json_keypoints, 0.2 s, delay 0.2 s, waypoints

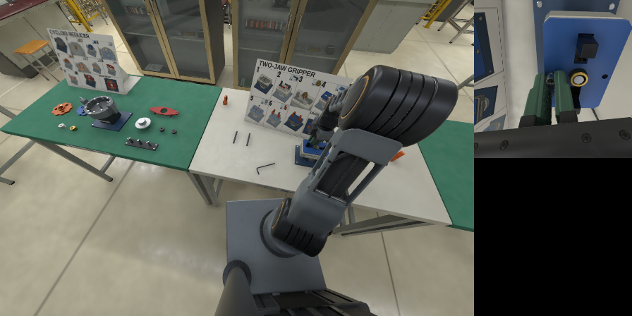R 412 -201 98, 1 0 -100, -100 7 -1, 9. Base. Camera 7 163 661, 51 -3 -86, -5 -100 0
{"arm": {"points": [410.8, -200.6, 218.2, 426.6, -202.0, 98.4, 398.0, -200.1, 98.0]}, "base": [0.0, 0.0, 0.000]}

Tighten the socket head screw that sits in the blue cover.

{"arm": {"points": [418.8, -204.4, 218.1, 427.4, -211.2, 98.2, 412.3, -198.1, 98.0]}, "base": [0.0, 0.0, 0.001]}
